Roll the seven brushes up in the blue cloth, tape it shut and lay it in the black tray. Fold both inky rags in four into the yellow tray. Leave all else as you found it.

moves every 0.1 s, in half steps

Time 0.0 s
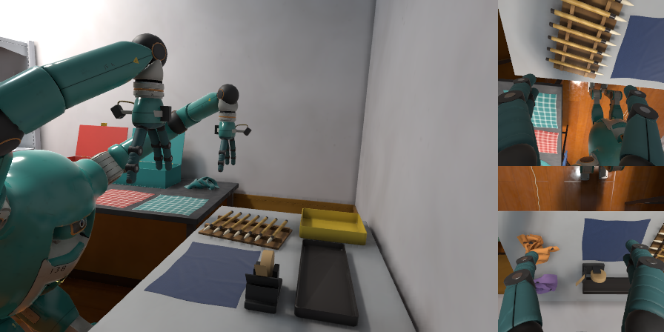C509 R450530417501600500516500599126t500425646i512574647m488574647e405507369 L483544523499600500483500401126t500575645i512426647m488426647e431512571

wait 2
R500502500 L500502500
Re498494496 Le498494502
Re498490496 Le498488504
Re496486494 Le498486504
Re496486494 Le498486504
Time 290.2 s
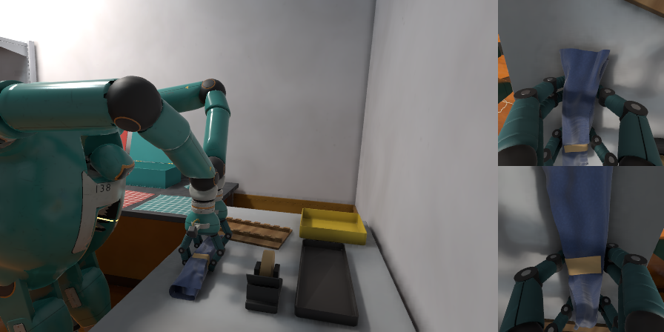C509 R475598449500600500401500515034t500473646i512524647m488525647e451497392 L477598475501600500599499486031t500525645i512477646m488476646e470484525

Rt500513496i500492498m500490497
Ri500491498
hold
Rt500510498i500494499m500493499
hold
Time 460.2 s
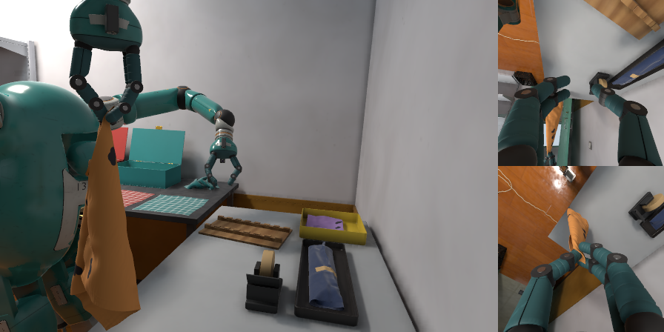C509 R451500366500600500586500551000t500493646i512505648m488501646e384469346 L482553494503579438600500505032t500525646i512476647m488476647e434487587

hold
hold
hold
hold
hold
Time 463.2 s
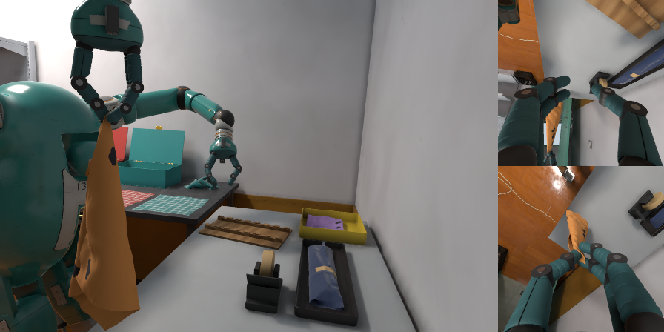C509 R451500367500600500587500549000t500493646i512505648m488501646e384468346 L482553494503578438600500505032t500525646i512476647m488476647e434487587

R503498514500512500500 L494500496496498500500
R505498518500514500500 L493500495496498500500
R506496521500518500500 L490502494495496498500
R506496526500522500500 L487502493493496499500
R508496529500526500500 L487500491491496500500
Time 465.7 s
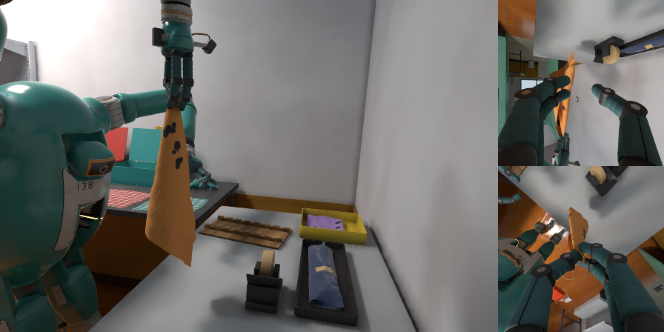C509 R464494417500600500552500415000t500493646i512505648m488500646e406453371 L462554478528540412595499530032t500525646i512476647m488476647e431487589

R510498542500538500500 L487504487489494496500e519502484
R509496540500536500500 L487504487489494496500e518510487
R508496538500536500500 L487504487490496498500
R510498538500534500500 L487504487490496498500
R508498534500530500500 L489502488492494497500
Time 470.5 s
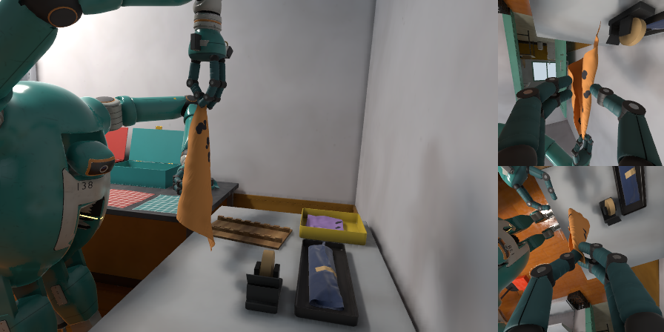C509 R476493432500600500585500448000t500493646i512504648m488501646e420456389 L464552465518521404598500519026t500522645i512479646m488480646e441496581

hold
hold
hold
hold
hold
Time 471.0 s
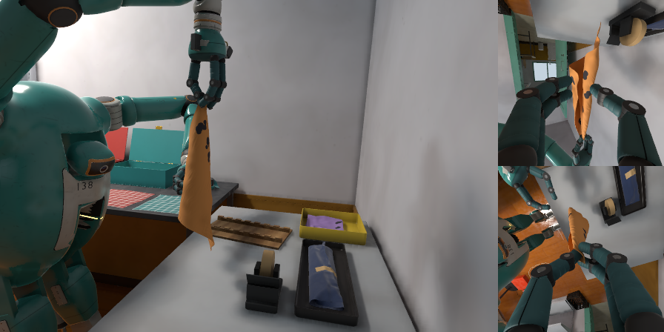C509 R476493432500600500585500448000t500493646i512504648m488501646e420456389 L464552465518521404598500518026t500522645i512479646m488480646e441496581

hold
hold
hold
hold
hold
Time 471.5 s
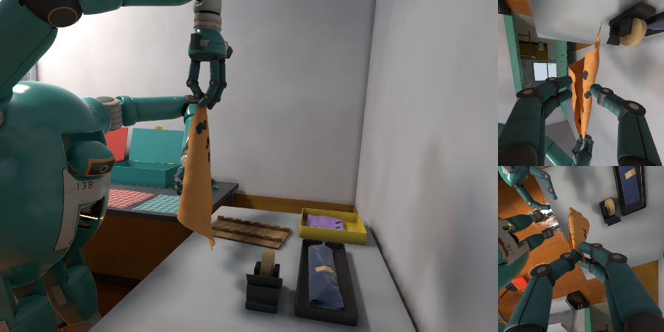C509 R476493432500600500585500448000t500493646i512504648m488501646e420456389 L464552465518521404598500518026t500522645i512479646m488480646e441496581

hold
hold
hold
hold
L499500494
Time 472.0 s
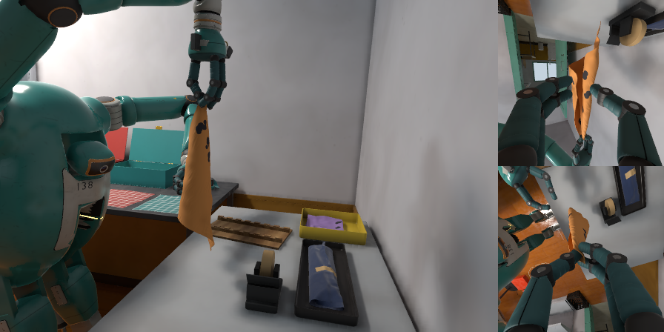C509 R476493432500600500585500448000t500493646i512504648m488501646e420456389 L464552465518521404598500518026t500522645i512479646m488480646e441496581

L498498487500498500500
L496498479500494500500
L495498471500492500500e519500475
L493498463498492501500e527496464
L494498461498492501500e528494459
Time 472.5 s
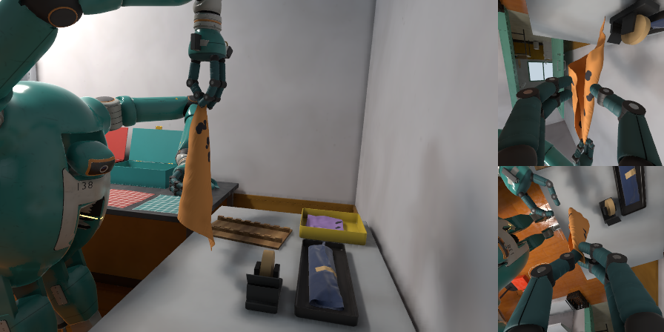C509 R476493432500600500585500448000t500493646i512504648m488501646e420456389 L463552459523521405597500523026t500522645i512479646m488480646e445496576

L494498461500492500500
L494496462500492500500
L494498465500492500500
L495498467500492500500
L499500471500494500500
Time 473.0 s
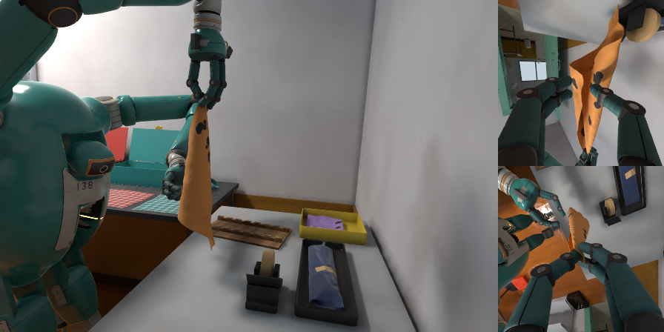C509 R476493432500600500585500448000t500493646i512504648m488501646e420456389 L462552449530521407595500530026t500522645i512479646m488480646e452495564

L502500477
L504498482500498500500
L506498486
L508500489e506496486
L509500491e505496488
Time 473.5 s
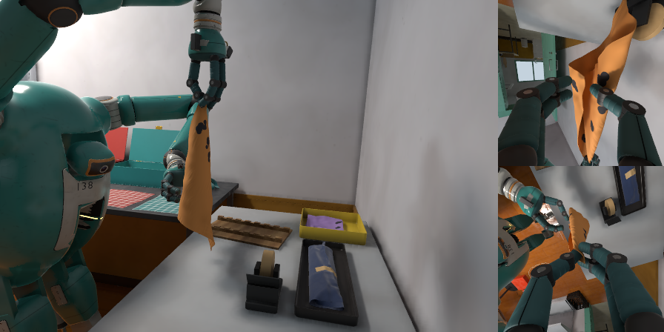C509 R476493432500600500585500448000t500493646i512504648m488501646e420456389 L463551445531521407595500532026t500522645i512479646m488480646e454494559

Re496494500 L509500491e503498492
L510498493e502500495
L509500495e500500496
L509502495
L508498494
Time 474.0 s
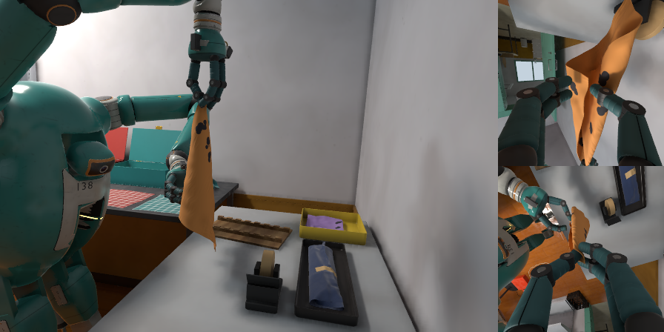C509 R476492432500600500585500448000t500493646i512504648m488501646e419455389 L466551443531521407595500532026t500522645i512479646m488480646e455494557

L506502495
L505500497
L504500498
hold
L502500499
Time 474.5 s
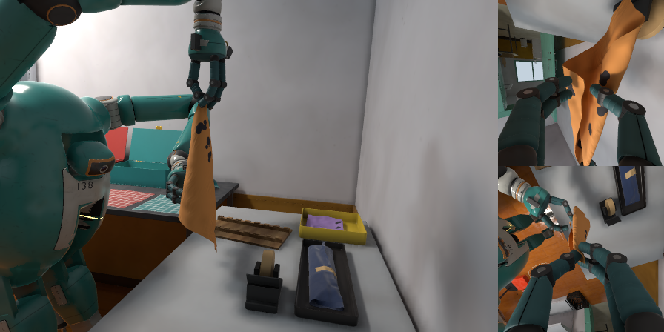C509 R476493432500600500585500448000t500493646i512504648m488501646e419455389 L467552442531521407595500532026t500522645i512479646m488480646e455495556

hold
hold
hold
hold
hold
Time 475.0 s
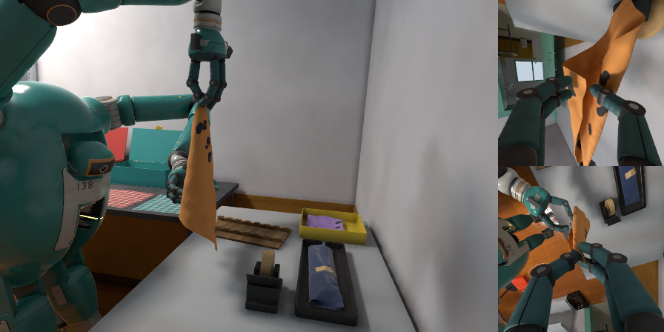C509 R476493432500600500585500448000t500493646i512504648m488501646e419455389 L467552442531521407595500532026t500522645i512479646m488480646e455495556

hold
hold
hold
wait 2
L501500497
L499500494
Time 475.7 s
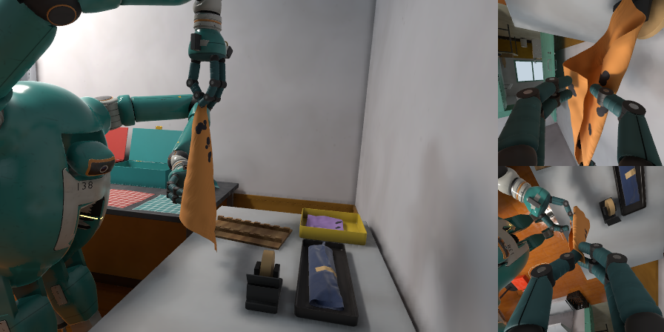C509 R476493432500600500585500448000t500493646i512504648m488501646e419455389 L467552442531521407595500532026t500522645i512479646m488480646e455495556

L500498491
L502498490
L502500490
L500500491
L501498493
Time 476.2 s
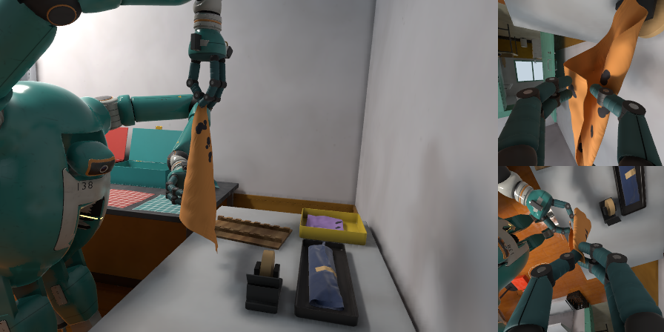C509 R476493432500600500585500448000t500493646i512504648m488501646e419455389 L467551439531521407595500532026t500522645i512479646m488480646e456495554

L502498495
L500500496
hold
hold
hold
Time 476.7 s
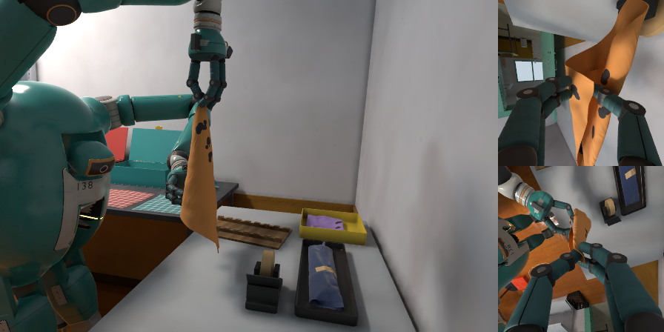C509 R476493432500600500585500448000t500493646i512504648m488501646e419455389 L467551438531521407595500532026t500522645i512479646m488480646e456495553

hold
hold
hold
hold
hold
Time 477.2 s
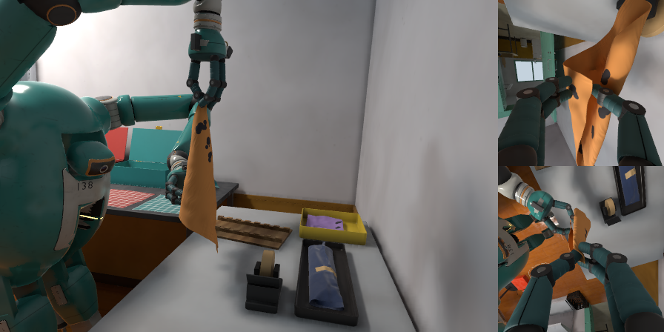C509 R476493432500600500585500448000t500493646i512504648m488501646e419455389 L467551438531521407595500532026t500522645i512479646m488480646e456495553

Lt500495500i500504500m500504500
hold
Li500504500m500505500
Lt500495500i500504500m500505500
Li500504500m500504500
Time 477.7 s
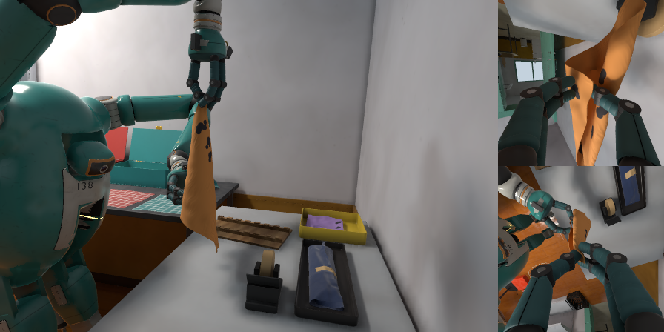C509 R476493432500600500585500448000t500493646i512504648m488501646e419455389 L467551438531521407595500532014t500516645i512484646m488485646e456495553

Lt500495500i500504500m500505500
Lt500495500i500504500m500505500
Lt500495500i500504500m500505500
Lt500495500i500504500m500505500
Lt500495500i500504500m500505500
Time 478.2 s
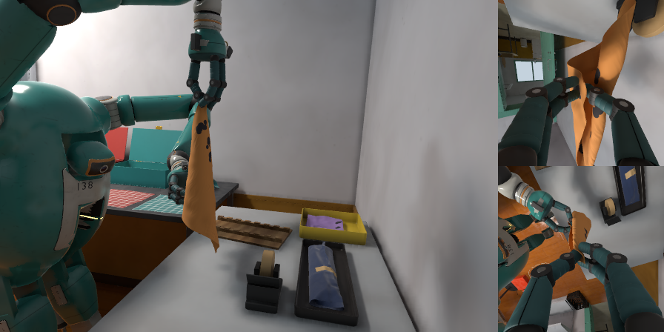C509 R476493432500600500585500448000t500493646i512504648m488501646e419455389 L467551438531521407595500532001t500509645i512490646m488492647e456495553

Lt500495500i500504500m500505500
Lt500495500i500504500m500505500
Lt500495500i500504500m500505500
Li500505500m500506499
Lt500498499i500506500
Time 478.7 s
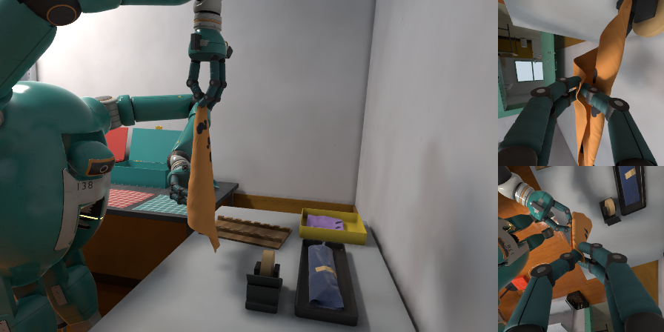C509 R476493432500600500585500448000t500493646i512504648m488501646e419455389 L467551438531521407595500532000t500506647i512493648m488494648e456495553

Li500507499
Lt500494497i500504498
Lt500488495i500507496m500509496
Lt500482492i500510494m500513494
Lt500482491i500512494m500514493
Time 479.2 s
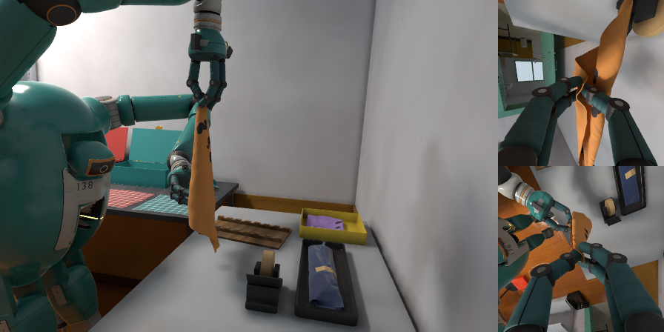C509 R476493432500600500585500448000t500493646i512504648m488501646e419455389 L467551438531521407595500532000t500506647i512494647m488495648e456495553

hold
hold
Lt500483491
hold
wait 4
R499500498502502499500 L499500503
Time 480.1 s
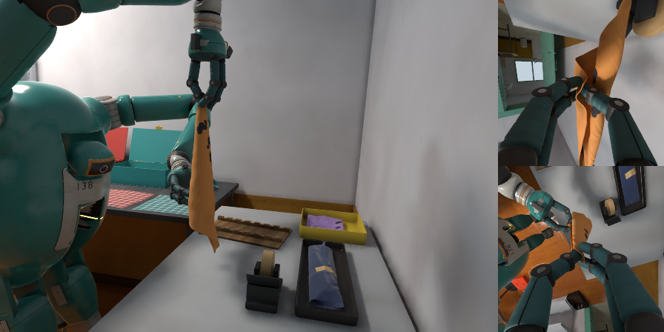C509 R476493432500600500585500448000t500493646i512504648m488501646e419455389 L467551438531521407595500532000t500505646i512494647m488495648e456495553

R496502497502504499500 L498498505504502500500
R491502496503506501500 L496496509507502501500
R488502495503510501500 L493492513510502502500
R485504492504512503500 L490492516513502503500
R481506489504514503500 L490490521515502504500
